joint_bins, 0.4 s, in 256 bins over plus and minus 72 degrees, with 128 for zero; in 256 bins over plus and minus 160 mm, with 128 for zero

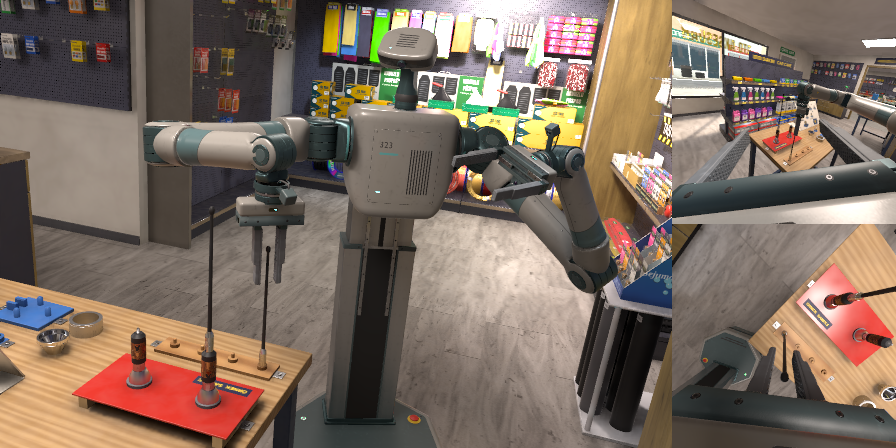R joints 91 61 -83 112 -87 97 38, 544 -359 222, 0 0 -100, 23 -97 0, 31. L joints 41 35 -8 142 -96 66 25, 480 75 443, 37 -92 -12, -87 -39 30, 128. Torso joints 769. Base. Camera 1640 -367 695, -95 12 -30, 10 99 8

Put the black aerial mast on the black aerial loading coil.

128 128 128 128 128 128 128 0 128 128 128 128 128 128 128 255 128 128 128 128
